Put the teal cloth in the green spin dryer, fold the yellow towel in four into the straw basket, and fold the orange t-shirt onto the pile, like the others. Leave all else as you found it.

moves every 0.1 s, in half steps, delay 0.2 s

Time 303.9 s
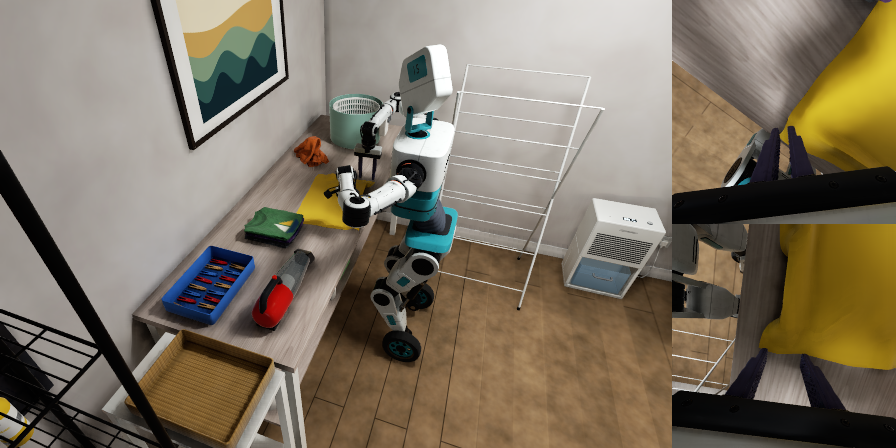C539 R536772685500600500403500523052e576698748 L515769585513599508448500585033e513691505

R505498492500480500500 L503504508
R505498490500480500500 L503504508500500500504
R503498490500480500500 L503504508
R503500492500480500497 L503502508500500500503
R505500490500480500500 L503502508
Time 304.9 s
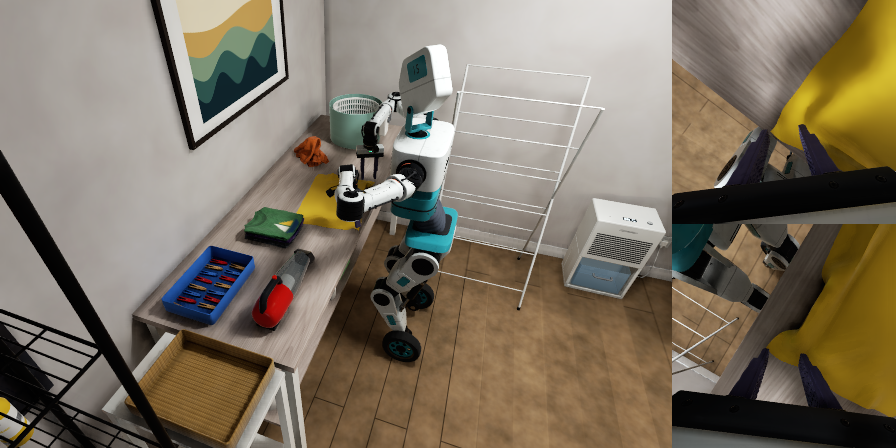C539 R538771680500600500401500487050e572698746 L517771589513599508447500585050e509690509

hold
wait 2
R498502500500498500500 L500502504e495492510
R496504498500494500500 L500504506498500502500e491486511
R496508498500492500500 L499506508498500504500
R494508498500492500500 L501506510498500506500
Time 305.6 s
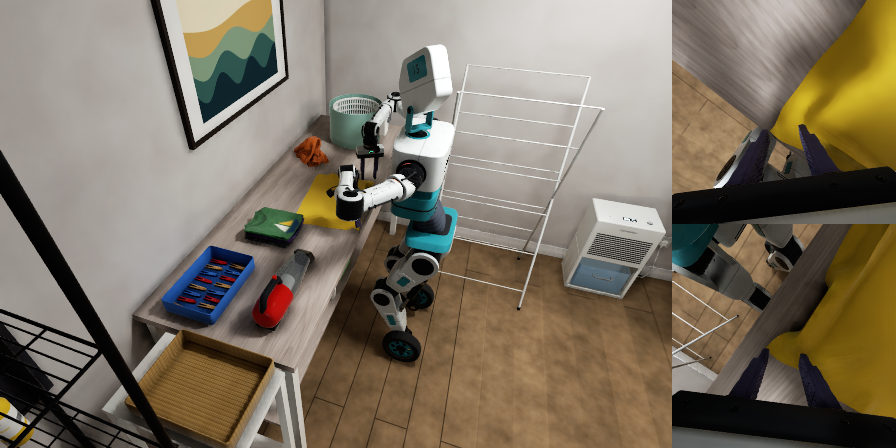C539 R537771680500600500401500484050e572698746 L517771589513599508447500585050e508689511

R494506498500492502500e496498498 L501508510498500504500
R494508498500490502500e496496498 L499508510498500504500
R494512496500492500500 L499512508498500504500
R496518498500496500500 L500516504
R500518500 L500518502
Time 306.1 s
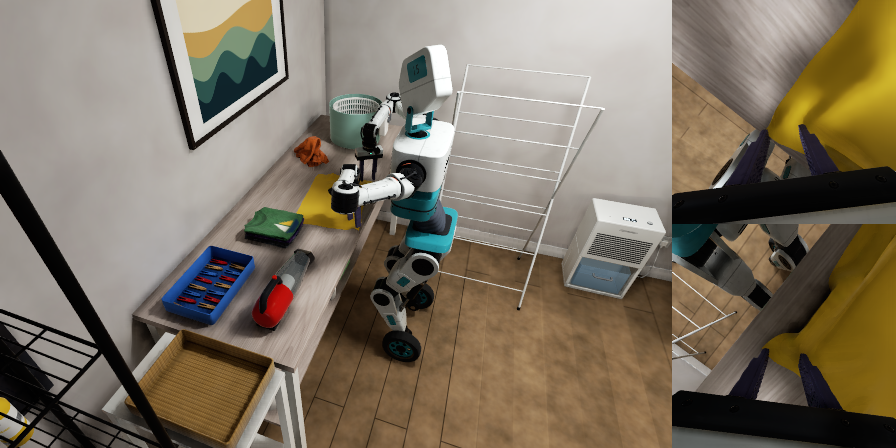C539 R536773679500600500403500475050e570698745 L517773592509599505447500585050e504687516

R500516500 L500516502
R500510500 L500508500
hold
hold
hold
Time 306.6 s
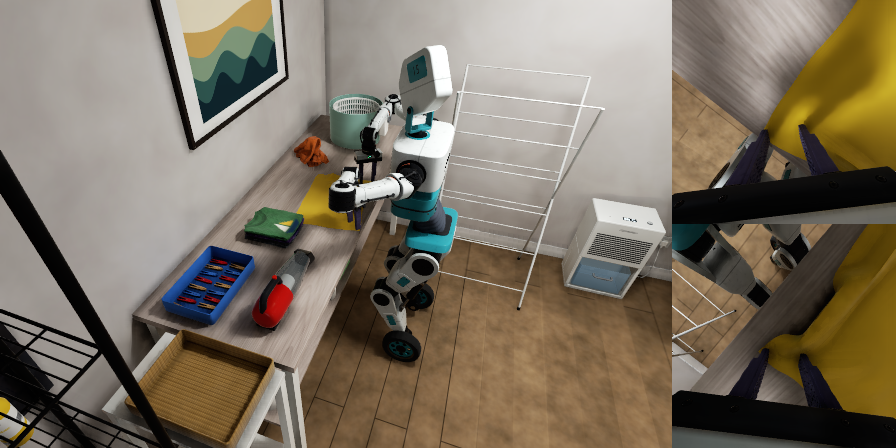C539 R536777679500600500403500475050e570700745 L517777592508600505447500585050e503688517

hold
R500502500 L500502500
R500506500 L500504500
R500508500 L500506500
R500508500500500500497 L500506500
R500508500500500500509 L500506500
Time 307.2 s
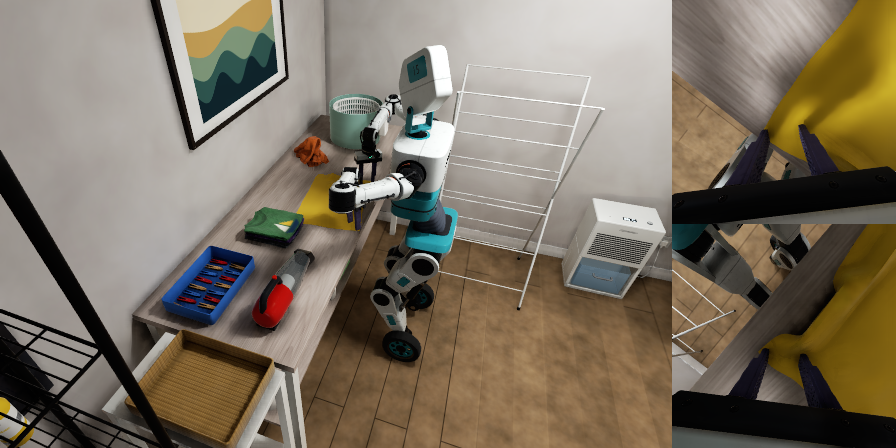C539 R536777679500600500403500475050e570700745 L517777592508600505447500585050e503688517

R500508500500500500490 L500506500500500500490
L500506500500500500490
L500504500500500500490
R500506500
hold
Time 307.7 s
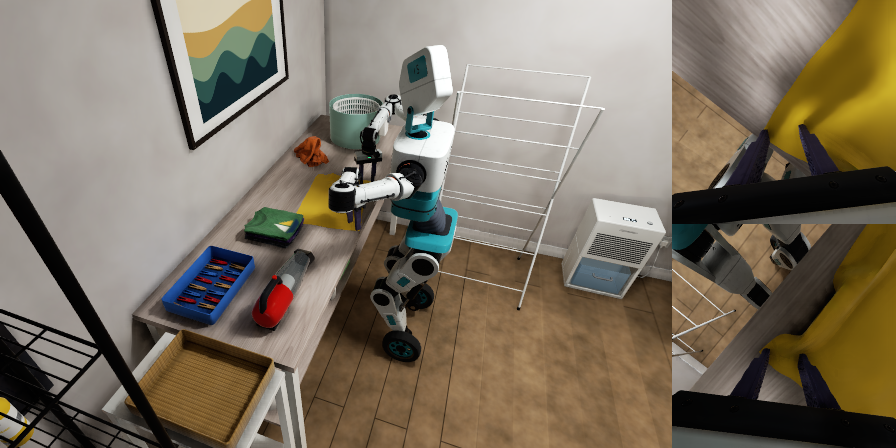C539 R536777679500600500403500475041e569701745 L517777592507600505447500585040e502688518

hold
R500506500498500500490 L500504500500500500490
R498506500498500500490 L500504502500500500490
R496506500500500500492 L498504504500500500490
R494506498 L496504506
R492506497500500500490 L495506508500500498490
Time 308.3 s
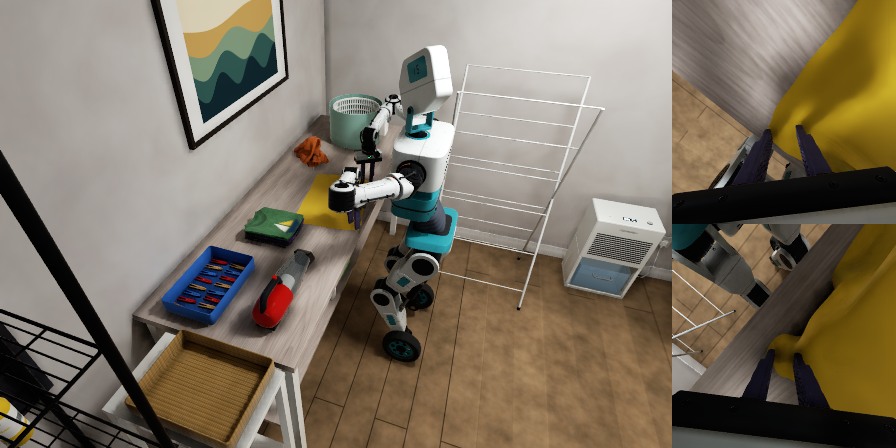C539 R535777679500600500403500474024e570701745 L517777592507600504447500585040e502688518

R490508497500500500490 L495506508500500498490
R492508497500500500494 L495504508502500500490
R492508497 L495506508502500500490
R492508499 L493506508500500500490
R490506499 L493506508500500500495
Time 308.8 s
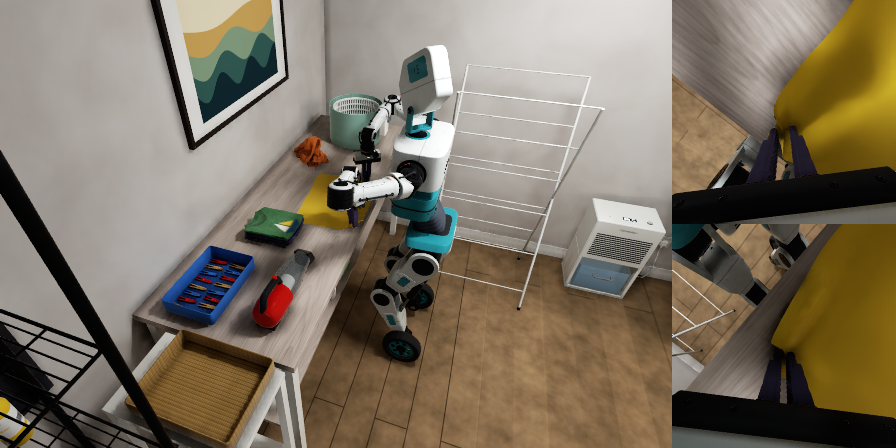C539 R534777678500600500403500474008e568701744 L516777594507600505447500585011e501688520

R490506497 L495506508
R490508497500500500495 L495506508
R490508497 L495506508
L496506506
R496506500
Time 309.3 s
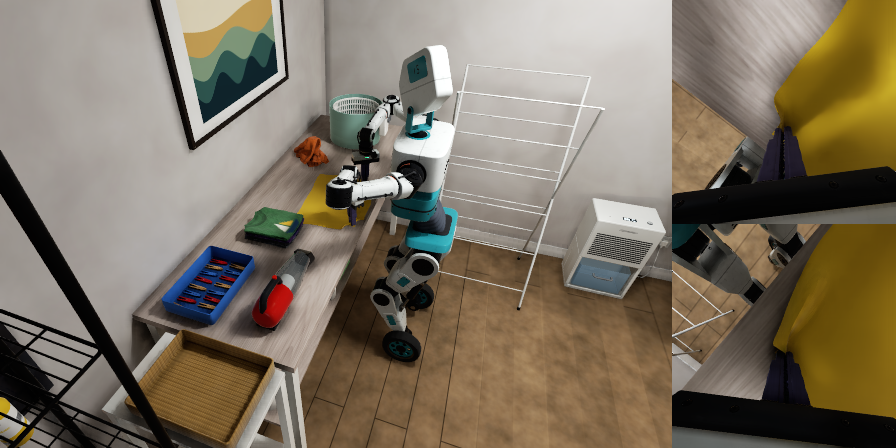C539 R532777678500600500403500474002e566701743 L515777595507600504447500585003e500687522

hold
hold
R494498502498504500500 L494496504500494500500
R490490503498510500500 L488486505500488500500
R488480503500516500500 L484476505500486500500
R486472503500518500500 L484468505500482500500
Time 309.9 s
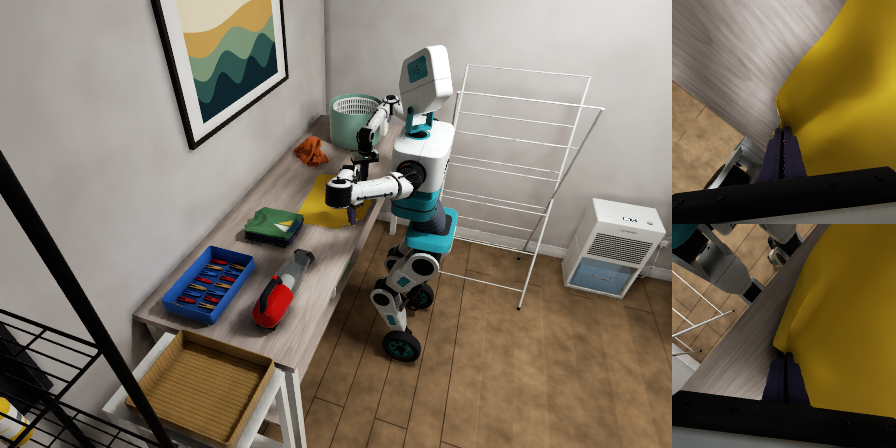C539 R531777678500600500403500477002e567700743 L514776596507600504445500583003e500687522

R484472505500520500500 L484466505500482500500
R484472505500520500500 L479468507500482502500
R482474505500520500500 L476470506500482502500
R477478506500520500500 L473474508500480500500
R475480508500520500500 L471474508498480500500
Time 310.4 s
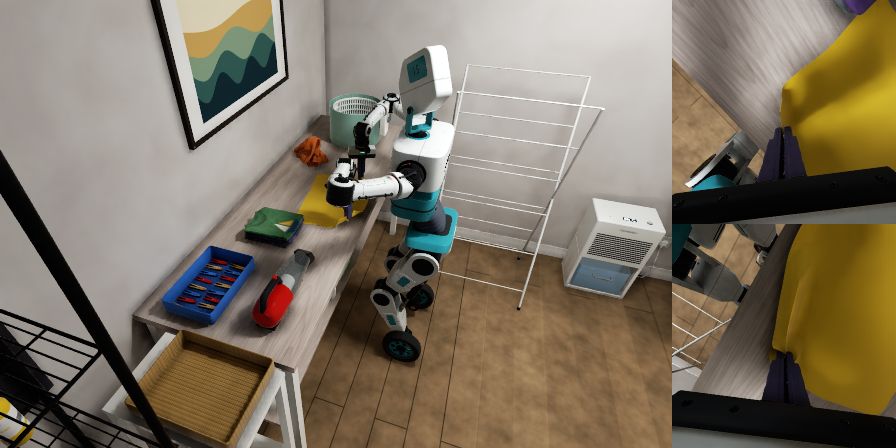C539 R526769679500600499400500496002e566697743 L509767598505600505431500572003e501684521

R476478506500520500500 L471476508498482502500
R476480506500520500500 L469478510500482502500
R473482508500520500500 L467480510500482502500e499484510
R471486508500518502500 L467484510498482500500
R469490508500518502500 L465488510498482500500
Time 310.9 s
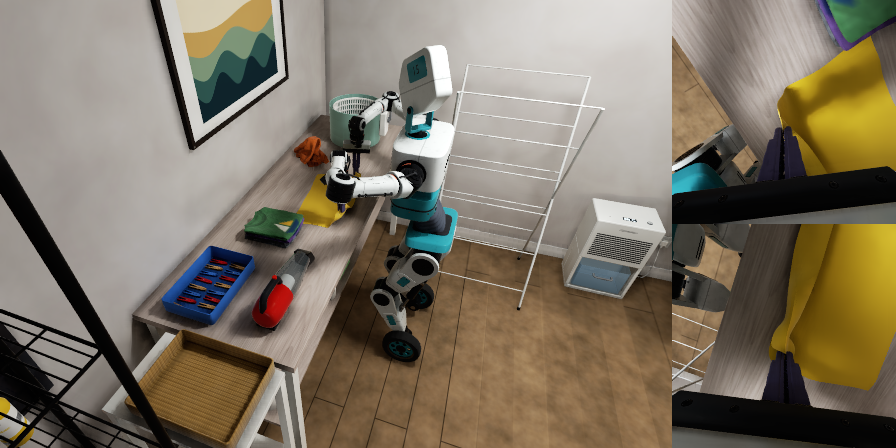C539 R519763681500600499401500515002e564695742 L500761600504600506419500559003e501680523

R469492510502520500500 L463490509498482502500
R469492510502520500500 L463492509500482502500
R469496508500520502500e491488491 L463494511500482502500
R469500508500520502500e492490493 L463498511498482500500
R469502510500520500500e489498491 L463504509498482500500
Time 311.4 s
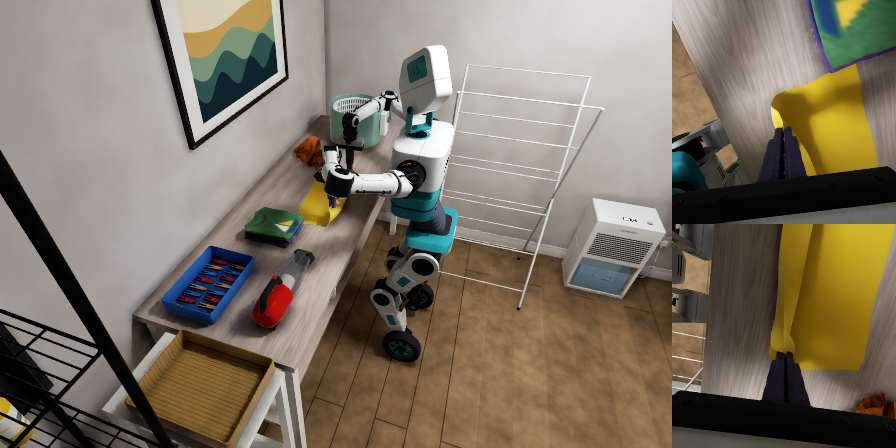C539 R512761683500600500405500531002e562693739 L492758603502600505411500545003e500679526

R469506510500520500500 L463508509500482502500
R469508508500520500500 L463508509500482502500
R469508508500520502500 L463508509498482502500
R471512508500520502500 L465514510498482502500
R473516508500520500500 L467518510498482502500
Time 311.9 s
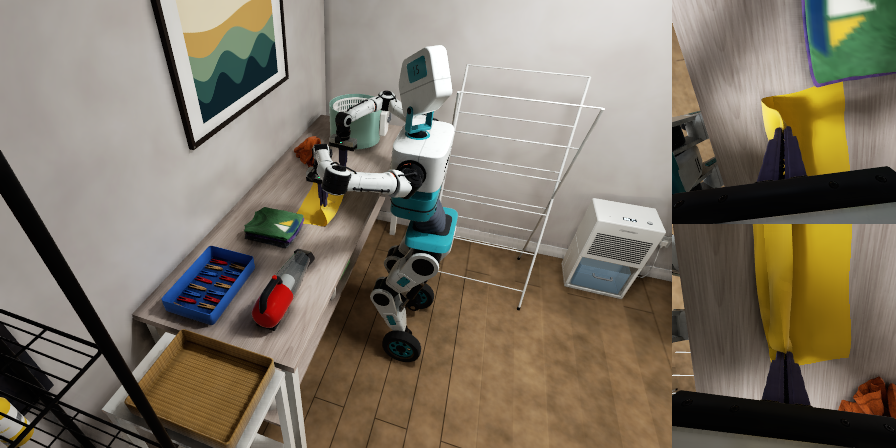C539 R503762686500600500413500549002e558693737 L482759606501600504404500529003e497679532

R475518508500520500500 L469522508500482500500
R475518508500520500500 L471522508500482500500
R475520508500520500500 L471524508498482502500e490502521
R477520506500518502500 L471524508498480502500e490500523
R480522505500518502500 L475526508500480500500
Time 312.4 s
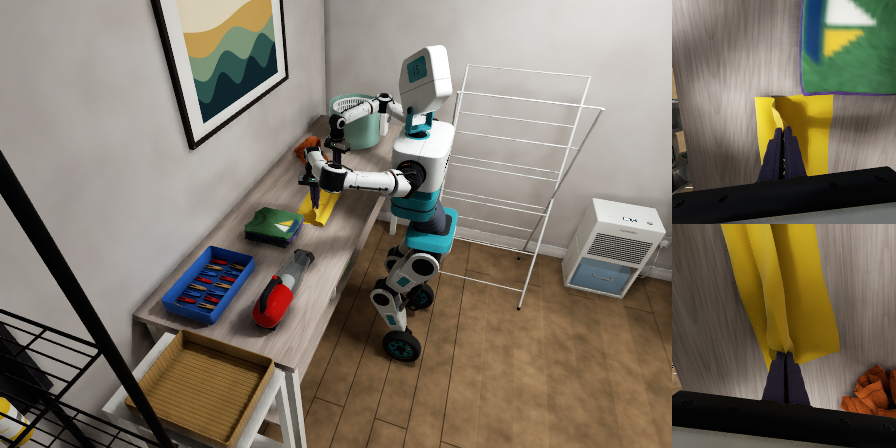C539 R496767688500600500423500564002e555696735 L473765608501600502401500513003e494680537

R482524505502520500500 L480530505500482500500
R484528505502520500500 L482532505498482502500
R486526505500520502500 L482532505498482502500
R490522505500518500500 L486526505500486500500
R492518503500512500500 L488520503500488500500
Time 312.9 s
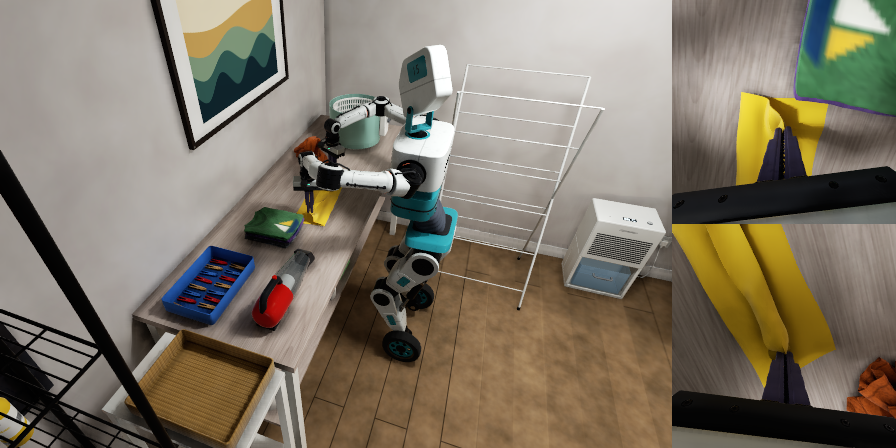C539 R491773689499600500436499577002e552699733 L467773610500600501400500495003e491683542

R494512502500506500500 L494512502
hold
hold
hold
hold
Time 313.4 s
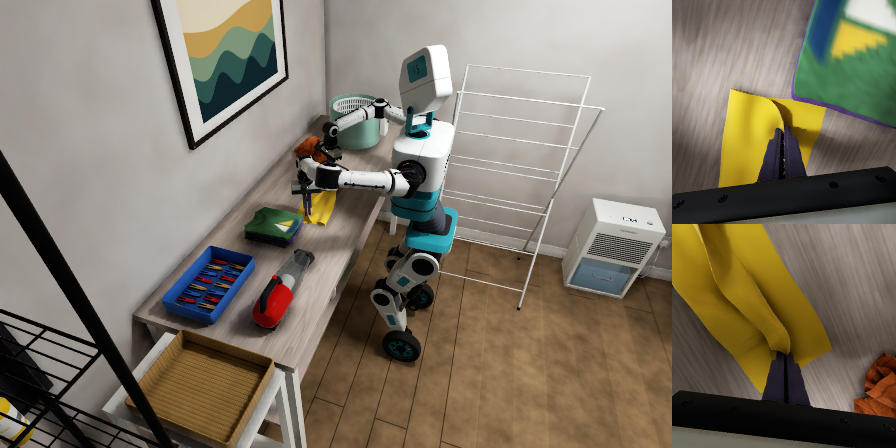C539 R490776690499600500442500582002e552701732 L465776611500600501401500488003e491684544

hold
R498500502500500500515 L498502498500500500505
R498500502500502500507 L496502498498502500506
R498500502 L496502498
R498500504500500500503 L496502498500502500503
R498498504 L494500498500504500500
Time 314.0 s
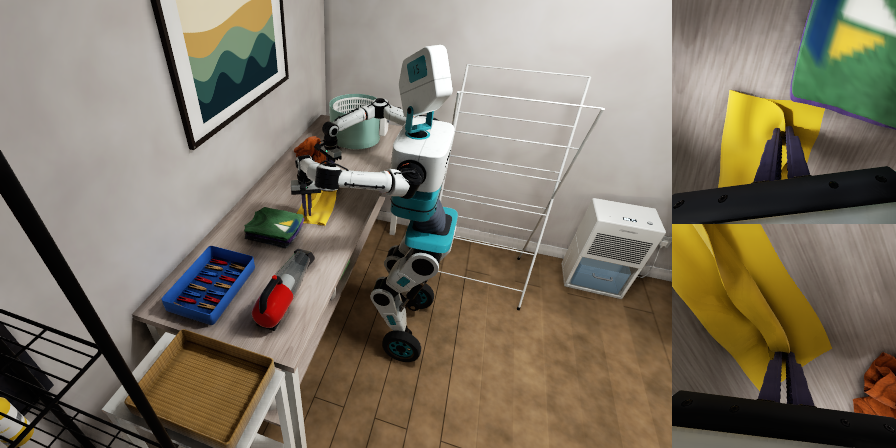C539 R489776690499600500443500582017e552701732 L464776610500600500401500489008e491685544

R496498504500500498497 L494498500500504500503
L496500500
R498500502 L496500500500502500500
hold
R500500500 L500500500
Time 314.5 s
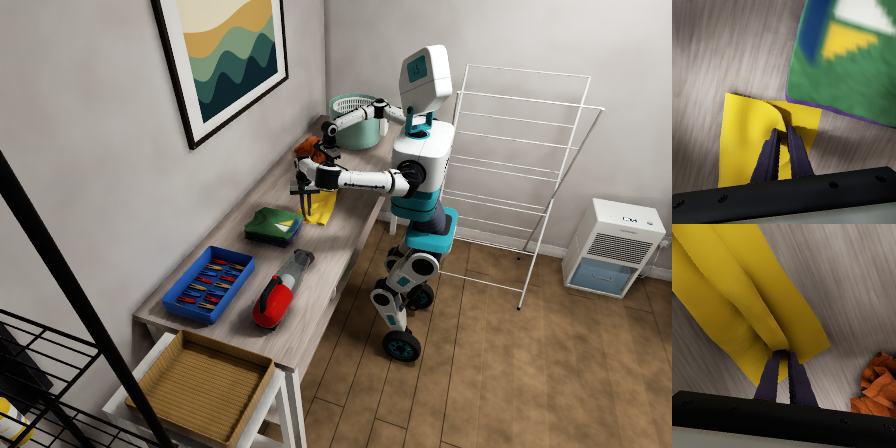C539 R489776691500600500443500582014e551701732 L463776610500600500400500491014e490685544

hold
hold
R493500508502500502500 L490500497
R487502517 L482500495498500502500
R480502523 L480500493
R478502523 L478500492
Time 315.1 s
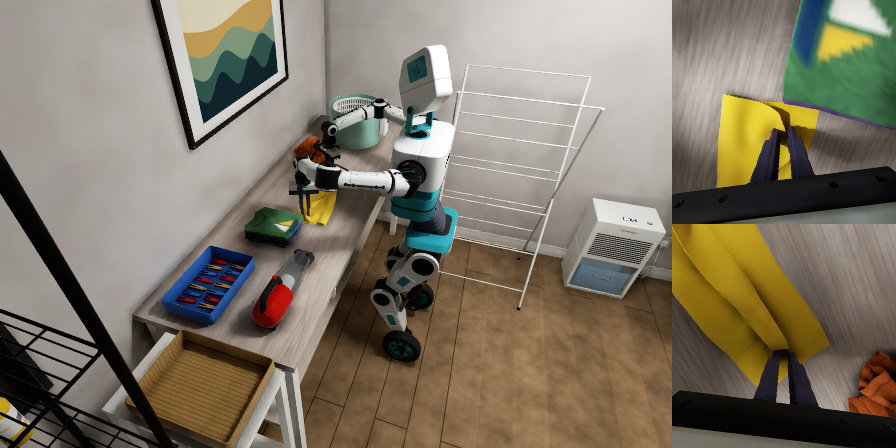C539 R487776693499600500443499582014e551701732 L461776609500600500400500492014e490685544

R479500521 L478500492
R479500521 L478500492
R478502523 L478500492
R476502522e489498489 L478500492
R479498521e489492489 L480500493
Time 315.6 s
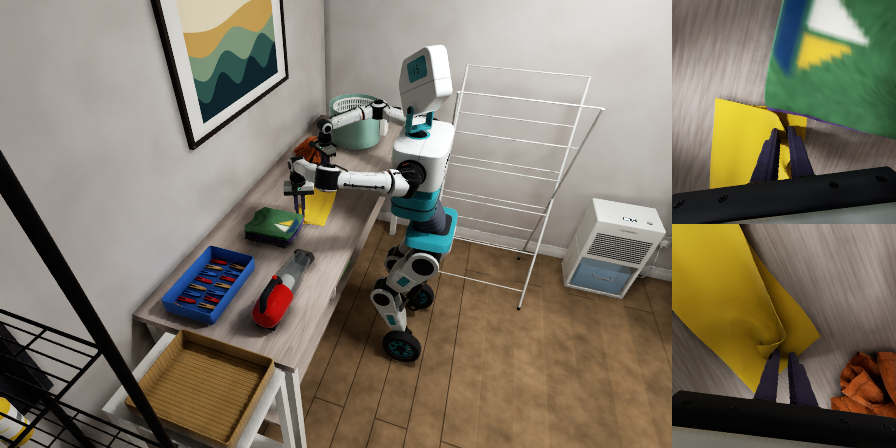C539 R481776699500600500443500582014e549702730 L456776607500600499400500492014e490686544

R481494519 L480496495
R485484511 L486486497
R492474503 L492474501
R494468500 L494468502
R494470500 L494468504
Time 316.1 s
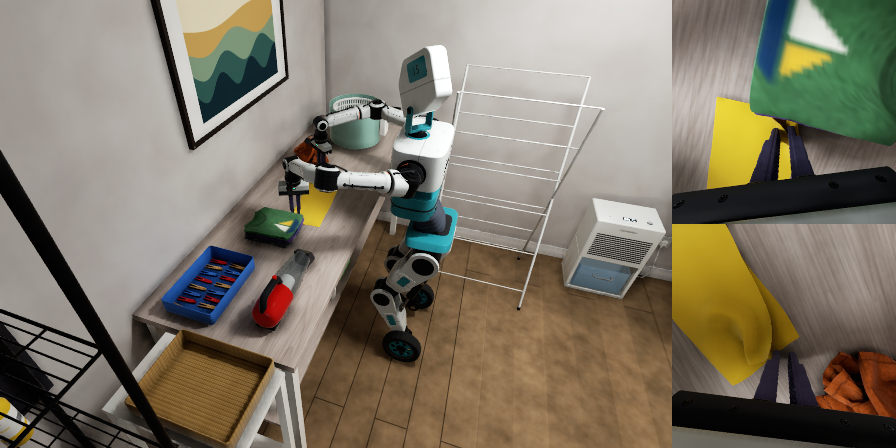C539 R477773703500600500443499582014e548700728 L451773606500600499400500492014e490686545

R496474500 L494474504
R496476500 L496478502
L498486502
R500496498
hold
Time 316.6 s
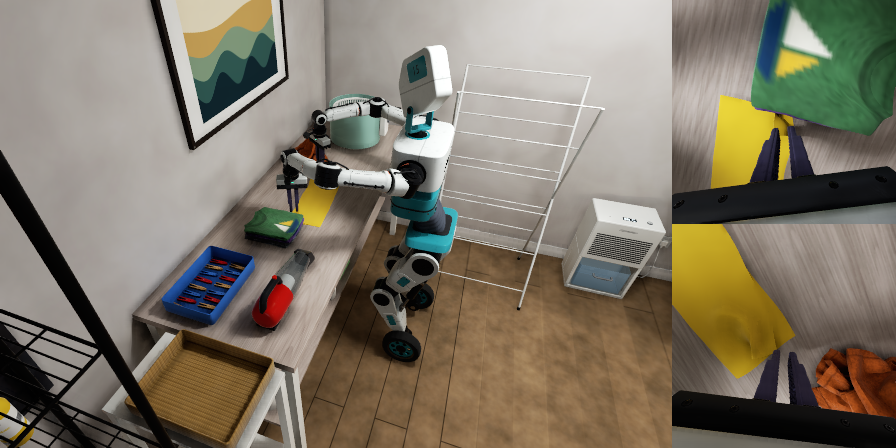C539 R476766702499600500443499582014e547697727 L450767607499600499400499492014e490684545

L500500500
hold
hold
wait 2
R502500498500496500503 L504500502500506500500
R506500496500492500506 L508500505500514500503
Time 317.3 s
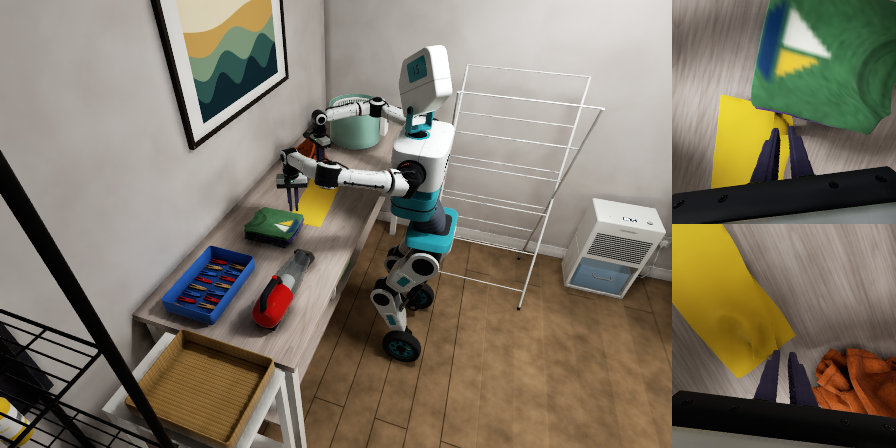C539 R476766702499600500443499582014e547697727 L450766607499600499400499492014e490684546

R508502495500488500500 L510502505500520500500
R508502495500488500510 L510502505500524500497
R509502493500488498500 L512502505500524498500
R509500493500486498503 L512502505500524498500
R509500493500486500500 L512502507500524500500
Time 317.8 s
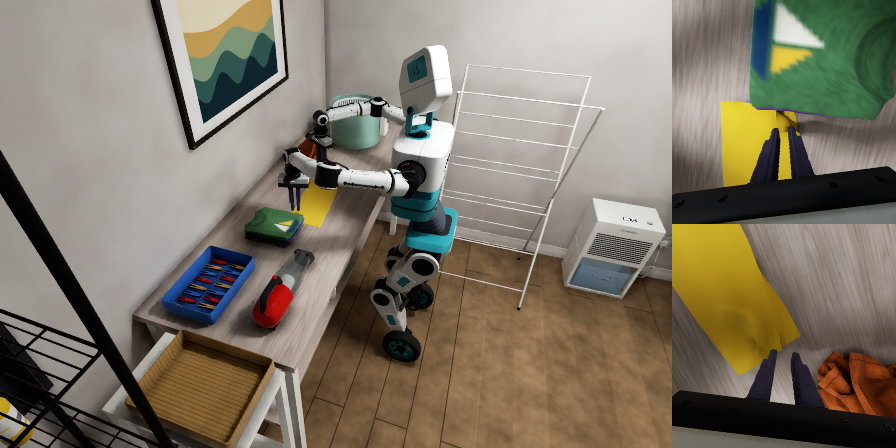C539 R478767701500600501435499576024e548697728 L453767608500600499400500510016e490684545

R508502495500488500504 L512500507502522500500
R509502493500488500500 L512500507502522500500e502492498
R509502493500486500503 L510502505500524500500e500494504
R508502495500486500500 L512502507500524500500
R508502495498488500504 L512502507500524500503
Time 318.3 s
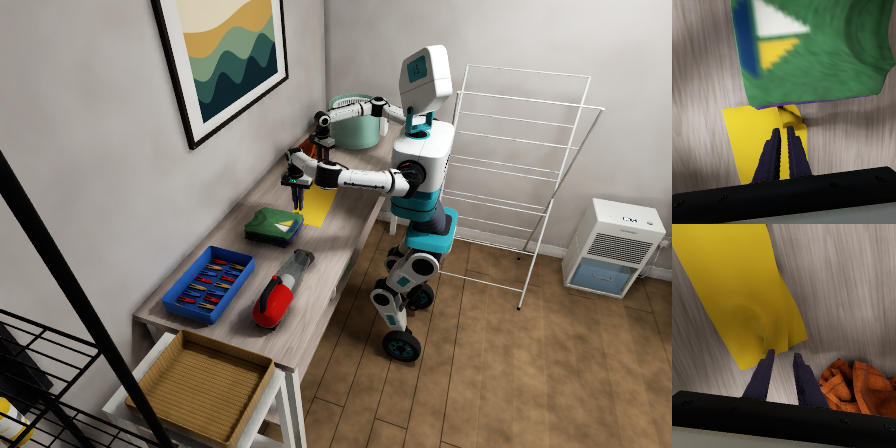C539 R480767699500600501426499567034e549697729 L456767610500600500405500532011e491683545

R509500493498488500500 L510500507500522500500
R509500493500486498503 L512502505500522498497
R508502495500486498500 L512502505500524498500
R509502493500486500503 L512502505500524500500
R509502493500488500500 L512502507500524500500
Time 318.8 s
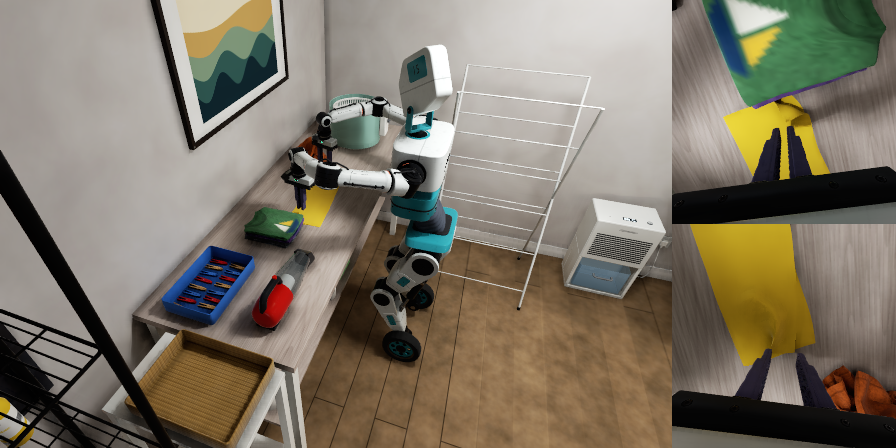C539 R482768697500600500418500557041e550698730 L459768611501600500415500552006e490684545

R506504494500488500500 L510504505500522500500
R506506494500488500500 L510506505500522500500
R506506494500488500503 L510508505500524500500
R506506496500488500500 L510508505500524500500
R506508496500488500500e502498502 L508508505500524500500
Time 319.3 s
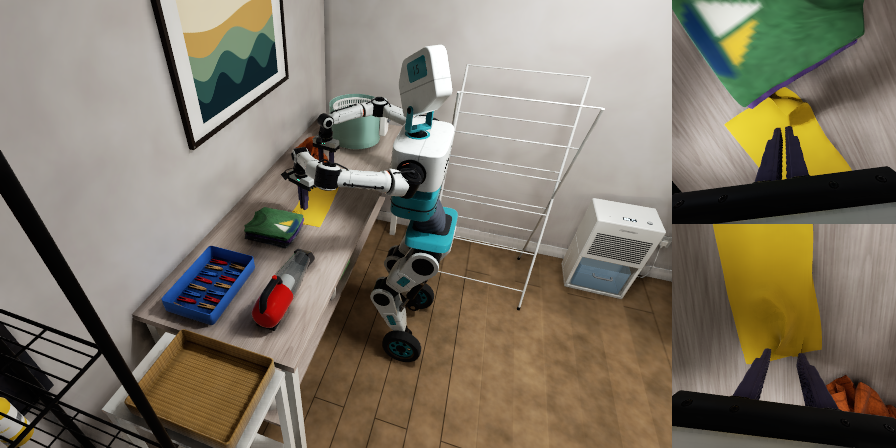C539 R484769695500600500412500547047e551698731 L462769613500600500428500570006e490685545

R506508494500488500500e500496500 L508506505500524500500
R506508494500488500500 L510506505500522500504
R506508494500488500500 L510508505500522500504
R504510496500488500505 L508510505500522500504
R502524496500492500500 L504522502500514500504
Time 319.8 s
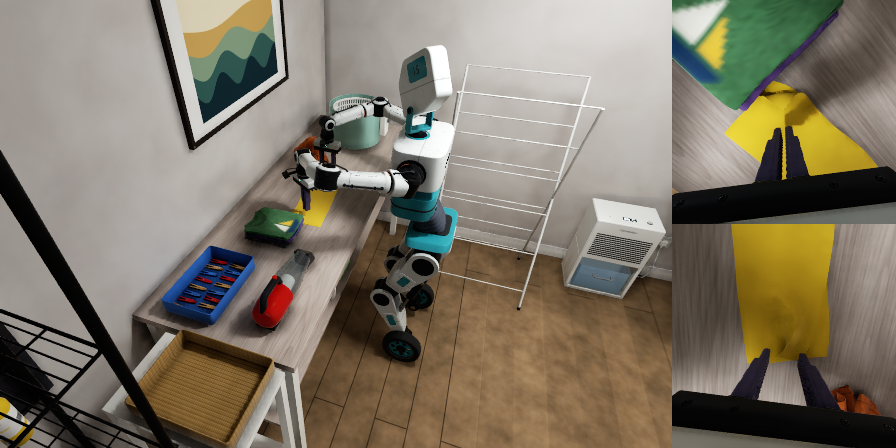C539 R486771694500600500406500535047e551698731 L464771614500600500447500585008e490686546

R502536498 L502530500500506500497
R502528498 L502522500
L500508500
hold
R500500500500500500497
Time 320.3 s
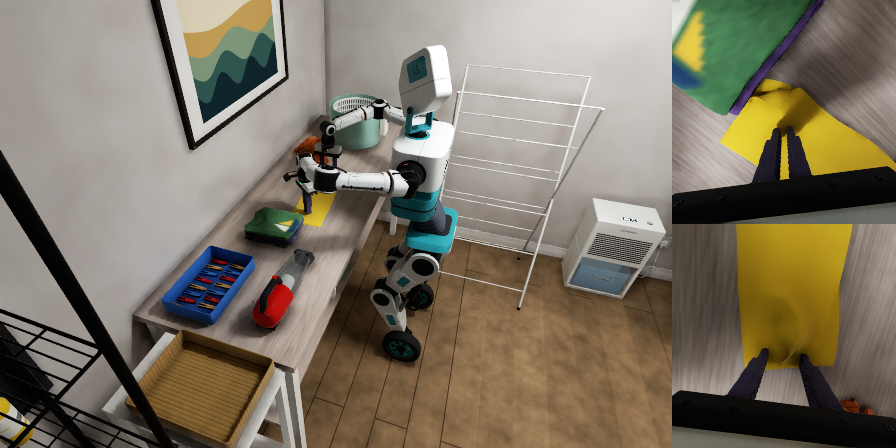C539 R487777694500600500406500533052e551701731 L465776614500600499451501587005e489689546

hold
hold
R500502500
R500504500
R500506500
R500508500
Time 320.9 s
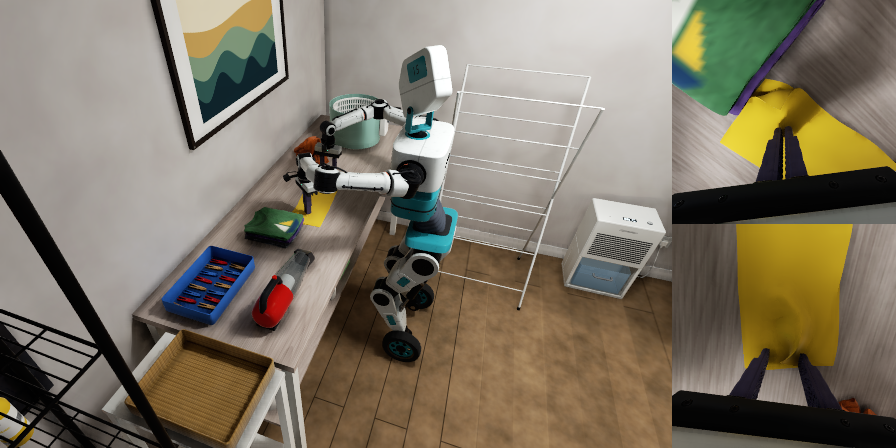C539 R487777694500600500406500533049e551701731 L465776614500600500451500587005e489689546

R500510500
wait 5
R498510502500500500508
R496510504
R492510503500500500516
R490510503
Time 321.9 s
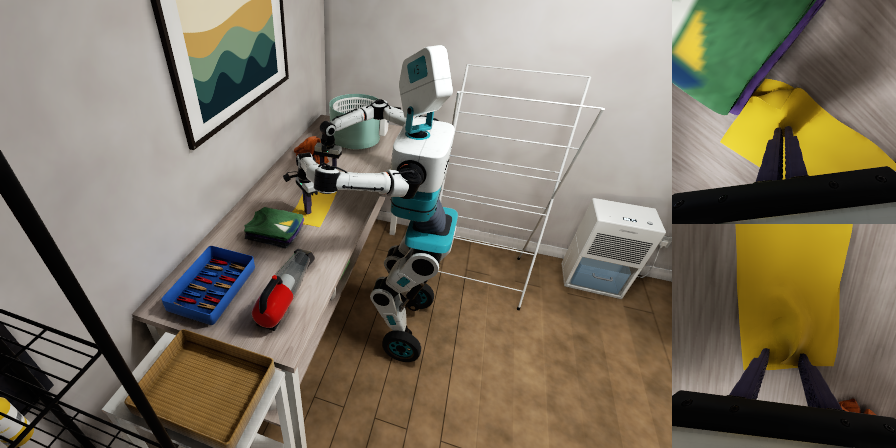C539 R486777694500600500406500533049e551702731 L465776614500600500451500587005e489689546

R494510504500500498509
R492510503500500500500
R492510505500500500509
R492510505
R492510505500500500508
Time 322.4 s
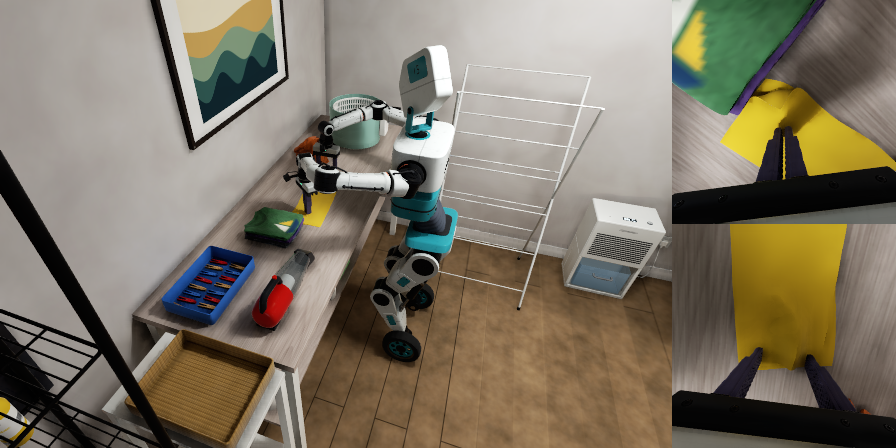C539 R484777694500600500406500533080e549702730 L465776614500600500451500587005e489689546

R492510505
R494510504
hold
hold
hold
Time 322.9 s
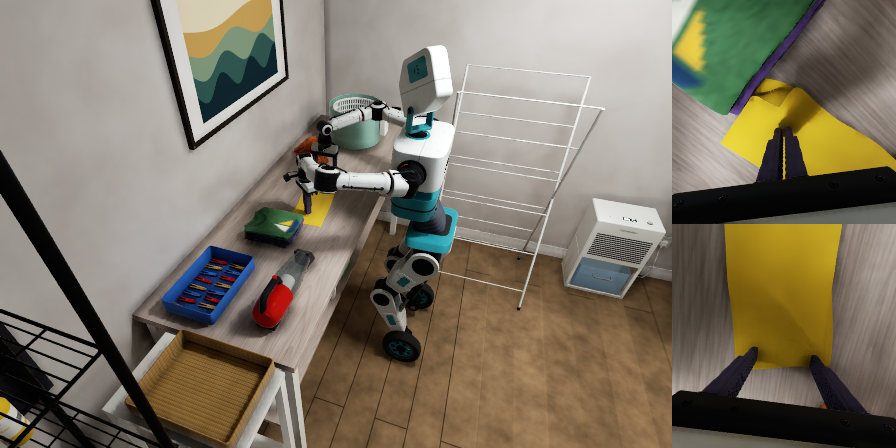C539 R482777695500600500406500533088e549702729 L465776614500600500451500587005e489689546

L492504497
L486506493502502500500
L481506491
L477502490
L477500488
L477500488
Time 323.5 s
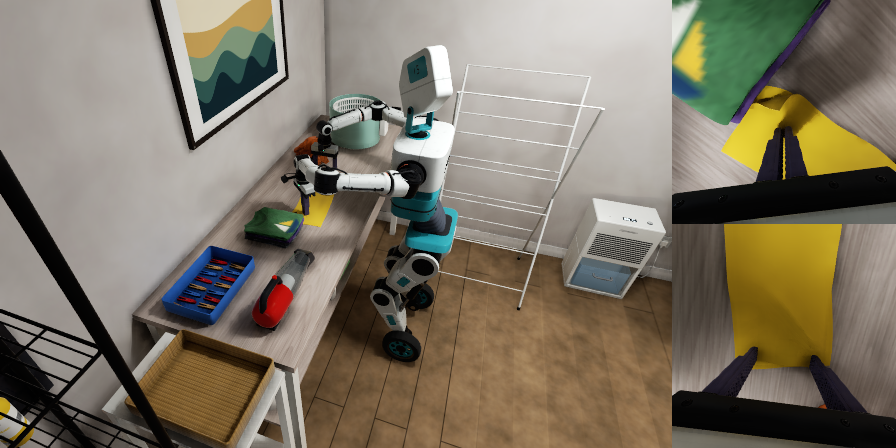C539 R482777695500600500406500533088e549702729 L461776612500600501452500588005e489690545

L477502488
L475502490
L477502490e500496502
L477500490
L477500490
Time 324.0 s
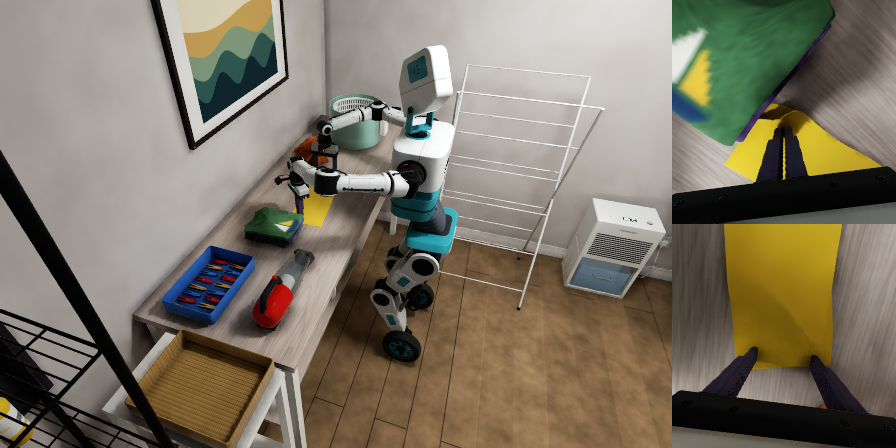C539 R482777695500600500406500533088e549702729 L455777609500600501452500588005e489690545

L477502488
L477502488
L477502490
L479500490
L481500491500500500497
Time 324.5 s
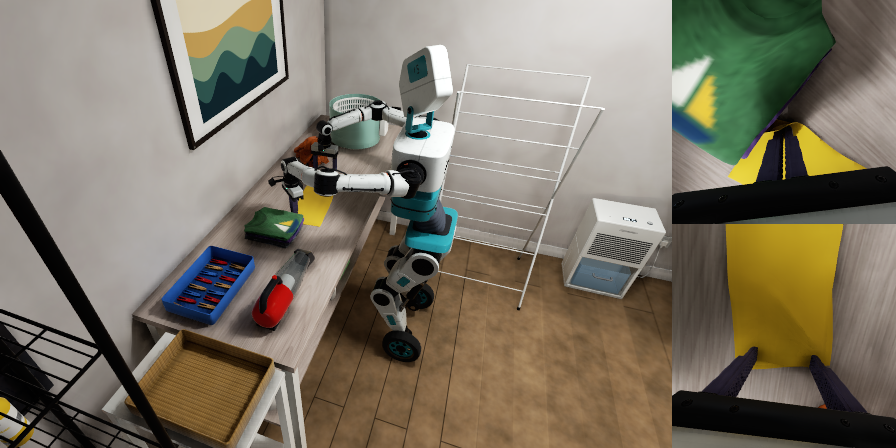C539 R482777695500600500406500533088e549702729 L449776606500600501452500588005e489691545

hold
hold
L498502500498500500509
hold
hold
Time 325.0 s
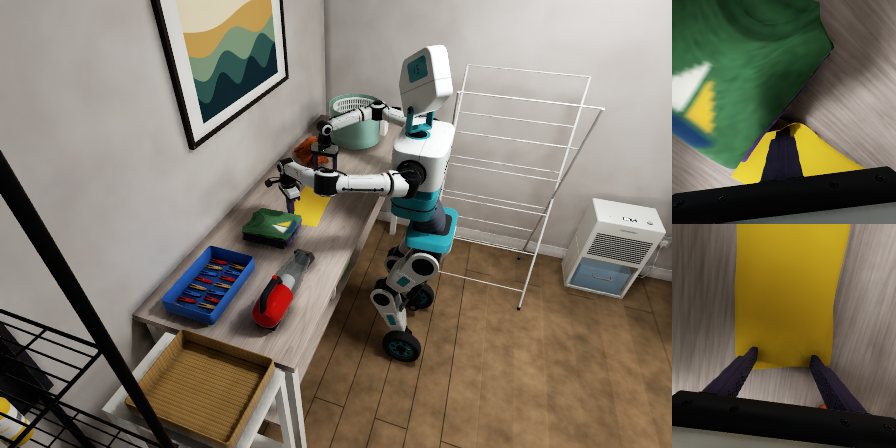C539 R482777695500600500406500533088e549702729 L447776605500600500452500588000e489691545

hold
hold
R500486502 L494478502
R500464502502502500497 L490458503500500500505
R500452494500508500500 L489452511500504502500
R507458484500516500500 L493460518500508502504
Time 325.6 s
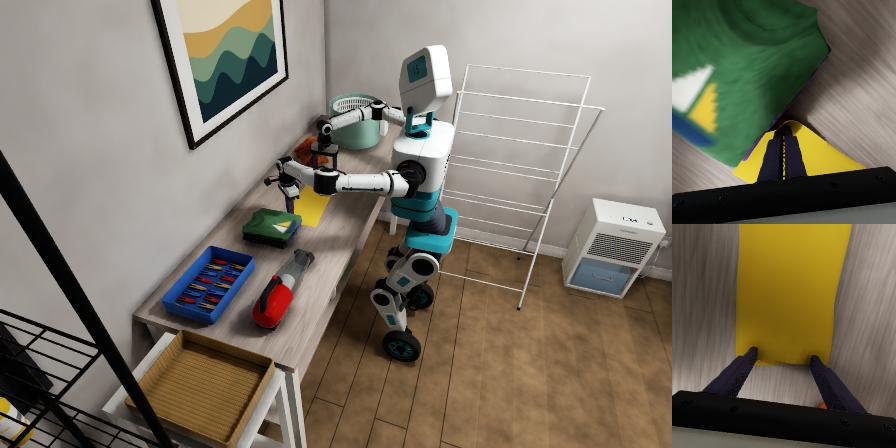C539 R482772695500600500406500534088e549700729 L445771606500600500452500588007e489690546

R510472477500524500500 L494472526500512500500
R510484473500528500500 L498484530500514500505
R510488471500528500500 L500488534500516500500
R512488471500530500500 L500488532500514500504
R512488471500530500503e496484494 L500486532500514500500
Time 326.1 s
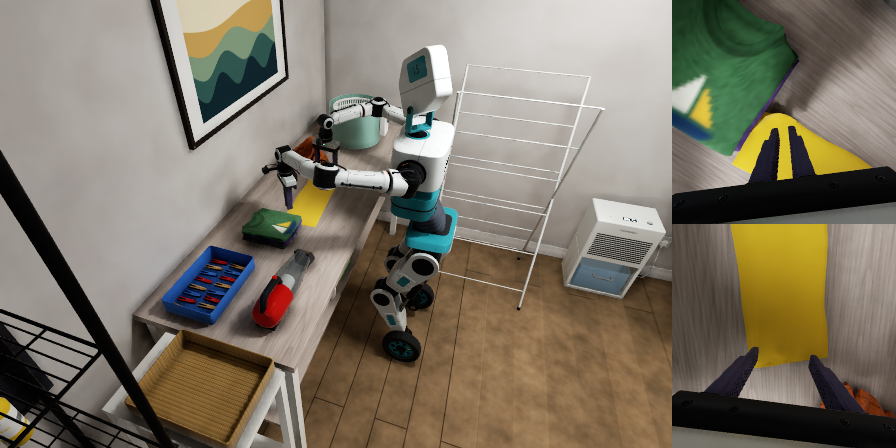C539 R485766688500600500417500555085e548697729 L444764613500600500463500593020e488687552

R512488471500530498496 L498486532500516500504
R512488471500530498500 L498486532500516500500
R512488471500530500495 L498488532500514500505
R512488471498528500500 L498488532500514500500
R512488471498528500496 L500486532500514500504
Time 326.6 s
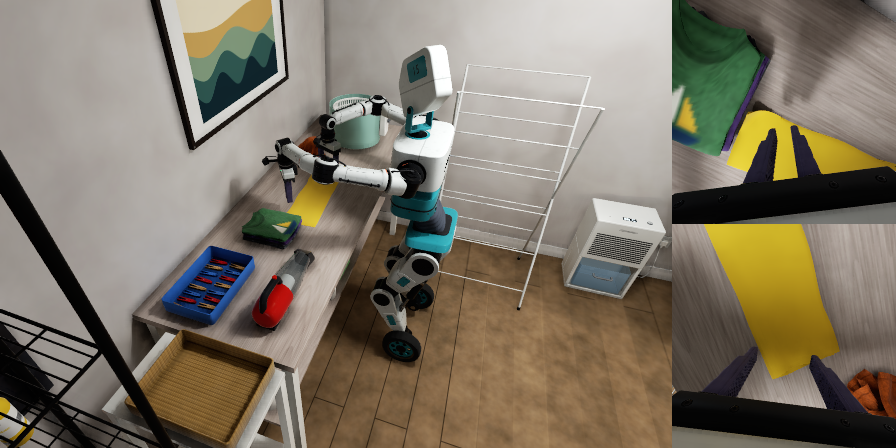C539 R488763681500600501434499575082e547694727 L444761621500600500475500597029e488687560

R512488471500530500500 L500486532500516500500
R510486471500530500500 L500486532500516502504
R510486471500530500500 L498488530500514502500
R512488473500528500500 L498486530500514500503
R510492477500524500500 L498488526500512500500
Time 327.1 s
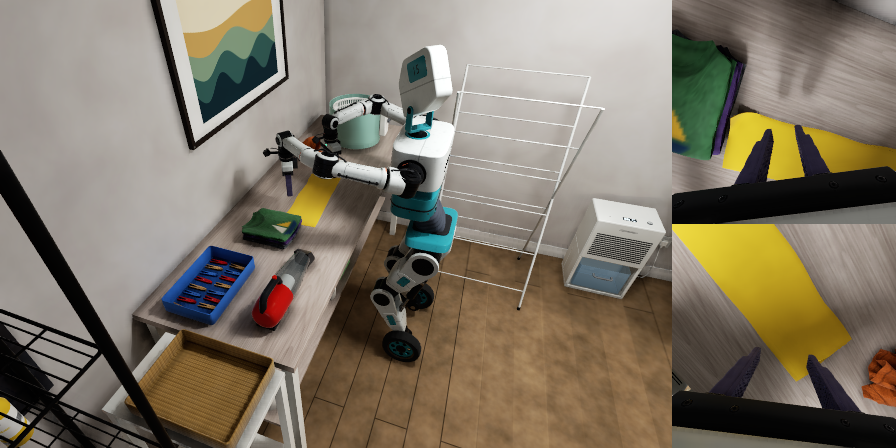C539 R491759673500600500457500590078e546692724 L444757630500600500489500599037e488686569

R507494480500520500503e497486492 L498492522502510500500
R505496488e498492496 L499496512
Re500500500 L500498504500502500500
R500500502498500498497 L500500500
R500500502
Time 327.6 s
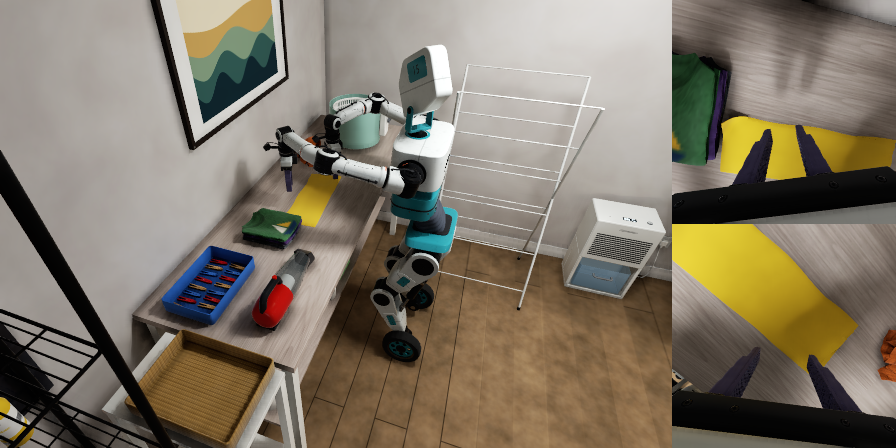C539 R493758669500600501471499596081e545690723 L443755634500600500497500600040e488686574

R500500500500500500500
hold
hold
hold
R497504492500506500500 L504504504500502500505
R493508483500512500497 L507506509500506498506
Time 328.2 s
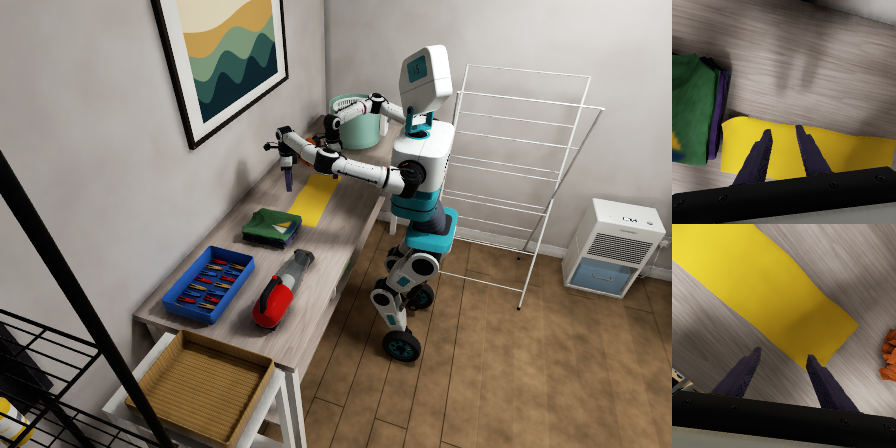C539 R493758669500600500471500596076e545690723 L443755634500600500497500600040e488686574

R492512475500518500507 L511510515500510496500
R492514473500520500500 L513512517498512496509
R492514471500522500500 L515512517498512496500
R490514471500522502496 L515510515500512494504
R490514469500522502500 L513510515500512494500
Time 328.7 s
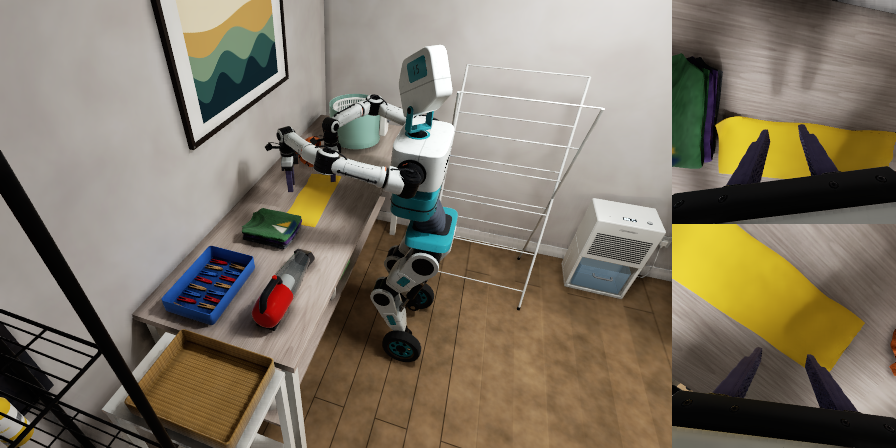C539 R491760664501600500485500599073e541692718 L446757637503600499505500600049e489688577

R490512469500522500494 L513512517498512496503
R490512471500522500504e486496473 L515512517498512496500
R490514471500522500500 L515512515500512496504
R490514471498522502500 L513510515500512496500
R492514471498522502497 L513510517500512496503
